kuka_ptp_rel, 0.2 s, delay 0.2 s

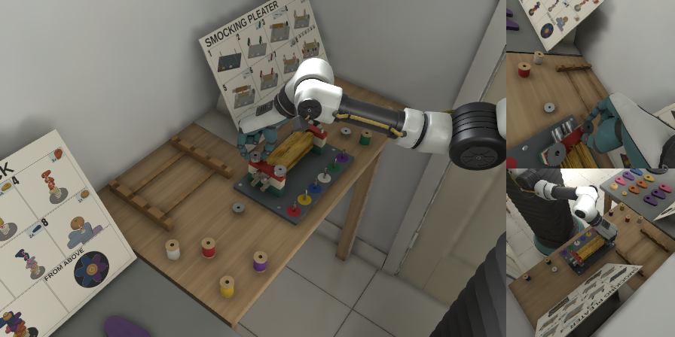R joints 29 12 72 14 -64 -5, 596 -324 96, 0 1 -100, 100 1 0, 10, tips 12 30 125, 19 65 126, 7 45 69, -10 42 62, -22 40 56. Torso joints 408. Base. Camera 536 402 789, 6 -70 -71, -99 -12 3

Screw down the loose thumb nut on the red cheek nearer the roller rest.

GRIP(16.3)
SET_thumb({thumb_x -2.8, thumb_y -12.4, thumb_z 2.6})
SET_index({index_x -0.7, index_y 12.2, index_z 2.4})
